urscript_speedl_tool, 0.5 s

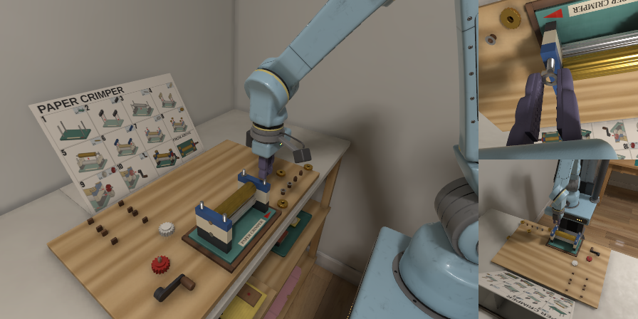R 63 325 479, 0 100 0, -59 0 -81, 15. Camera 1277, 1 52 85, 100 -2 0

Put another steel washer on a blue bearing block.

speedl(in_tool([0.000, -0.001, 0.039, -0.01, -0.01, 0.00]), a=5)
rq_move(255)
